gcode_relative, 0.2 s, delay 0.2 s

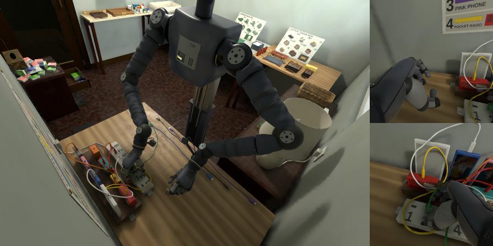R 522 129 50, 11 49 -86, 99 -9 7, 26, tips 15 19 124, 15 76 125, 7 44 73, -10 41 64, -21 39 60. L 479 294 143, 57 -33 -75, -77 -53 -36, 18, tips 17 -24 107, 17 -70 108, 6 -44 74, -10 -40 66, -21 -39 60. Base. Camera 708 497 856, -56 -42 -72, -69 71 12

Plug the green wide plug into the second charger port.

T1 G91 G1 X-9.1 Y-13.3 Z20.0 A0.0 B0.0 C0.0 S26.1
T1 M100 (index) 0.5 -0.8 0.0
T2 G91 G1 X0.0 Y0.0 Z0.0 A0.0 B0.0 C0.0 S17.9
